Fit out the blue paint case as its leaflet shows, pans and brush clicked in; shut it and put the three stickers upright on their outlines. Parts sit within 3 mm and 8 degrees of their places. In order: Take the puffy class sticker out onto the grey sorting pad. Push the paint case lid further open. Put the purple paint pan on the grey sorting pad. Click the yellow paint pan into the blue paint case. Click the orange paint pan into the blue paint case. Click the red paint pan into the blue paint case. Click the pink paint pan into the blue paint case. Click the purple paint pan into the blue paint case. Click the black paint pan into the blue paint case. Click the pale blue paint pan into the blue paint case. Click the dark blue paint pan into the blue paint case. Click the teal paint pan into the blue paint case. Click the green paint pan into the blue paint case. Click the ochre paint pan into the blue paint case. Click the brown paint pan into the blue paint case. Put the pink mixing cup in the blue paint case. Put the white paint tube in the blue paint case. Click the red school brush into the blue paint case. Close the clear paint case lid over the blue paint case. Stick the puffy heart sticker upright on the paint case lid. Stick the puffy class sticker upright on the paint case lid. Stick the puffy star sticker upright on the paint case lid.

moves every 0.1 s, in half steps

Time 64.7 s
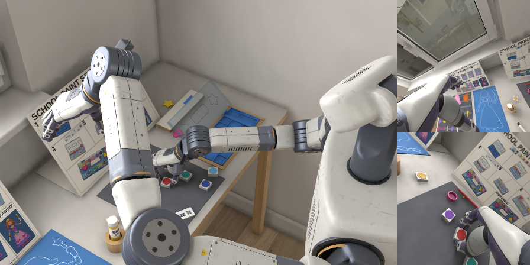C544 R467828533500600500407500537025t514525624i525564626m507565625r490540563l479539557e572783536 L433703456500600500598500480096t515512623i521394624m504394625r487393622l472396602e478689377

R509462512502504500500r500500497
R523454530500506500500r500500497l500500498
R538460553500508500500r500500497l500500498
R550476571500512500500e551464538
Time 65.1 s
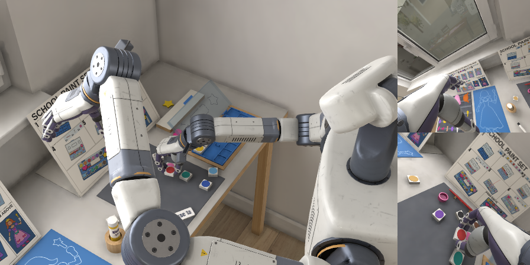C544 R471819540499600501409499541025t514525624i525564626m506565625r490540559l479539554e576779540 L433703456500600500598500480096t515512623i521394624m504394625r487393622l472396602e478689377

R559492581500514500500
R560498585500514502500t503521494r500501498l500501498
R561500583503512505500
R563500582510510508500
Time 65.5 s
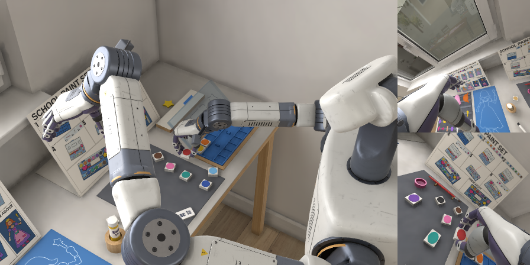C544 R484818557498600502413497550024t514525624i525564626m506565625r491541557l479540552e590771546 L433703456500600500598500480096t515512623i521394624m504394625r487393622l472396602e478689377

R563500581516506515500r499501499l500501499
R560500579521504520500
R559504573524502524500
R553510564523502522500r500502500
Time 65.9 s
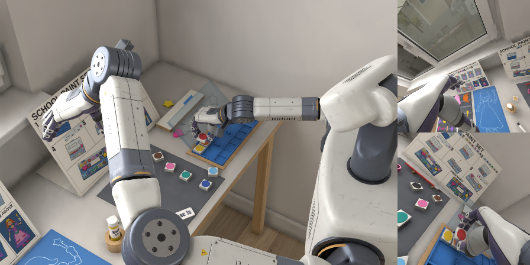C544 R496818574484598516417478551024t514525624i525564626m506565625r490541556l478541551e606766545 L433703456500600500598500480096t515512623i521394624m504394625r487393622l472396602e478689377

R544518552518502517500
R528528535513502512500
R514526517
hold
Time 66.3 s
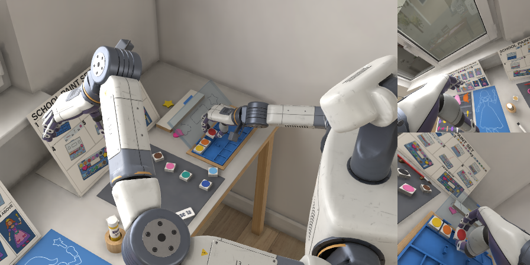C544 R503822583476594525419466549024t514525624i525564626m506565625r490543556l478541551e613770539 L433703456500600500598500480096t515512623i521394624m504394625r487393622l472396602e478689377

R500504500
hold
R500500500
R498502500498504502500
